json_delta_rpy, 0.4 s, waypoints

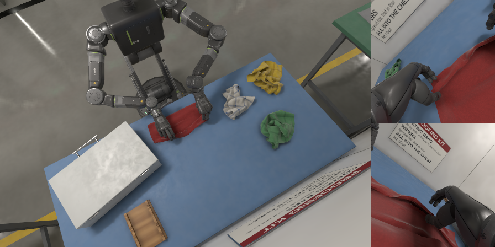R 639 -109 880, 64 0 -76, 76 0 64, 30, tips 15 24 125, 23 69 125, 6 69 125, -10 40 66, -21 39 59. L 606 113 884, 4 0 -100, -100 -1 -4, 32, tips 15 -23 125, 24 -70 125, 6 -70 126, -10 -40 67, -21 -39 60. Base. Camera 1054 -152 2019, -36 12 -92, 46 88 -6

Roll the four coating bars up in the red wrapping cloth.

{"right": {"position": {"x": -5.6, "y": -15.1, "z": 0.0}, "rotation": {"roll": 0.1, "pitch": 0.9, "yaw": 0.0}, "grip": 0.32, "thumb": {"thumb_x": 0.1, "thumb_y": -0.2, "thumb_z": 0.0}, "index": {"index_x": 0.1, "index_y": 0.1, "index_z": 0.8}, "middle": {"middle_x": 0.0, "middle_y": 0.4, "middle_z": 0.3}, "ring": {"ring_x": -0.1, "ring_y": 0.0, "ring_z": 0.8}, "little": {"little_x": 0.6, "little_y": 0.0, "little_z": -0.1}}, "left": {"position": {"x": 0.8, "y": -2.7, "z": -12.0}, "rotation": {"roll": -0.1, "pitch": 0.1, "yaw": 0.0}, "thumb": {"thumb_x": 0.1, "thumb_y": 0.3, "thumb_z": 0.1}, "index": {"index_x": -0.7, "index_y": -0.1, "index_z": 0.5}, "middle": {"middle_x": 0.0, "middle_y": -0.2, "middle_z": 0.1}, "ring": {"ring_x": 0.1, "ring_y": -0.4, "ring_z": -0.7}, "little": {"little_x": 0.2, "little_y": 0.0, "little_z": 0.1}}, "base": {"forward": 0.4, "left": -0.1, "turn_left": 0.0}}
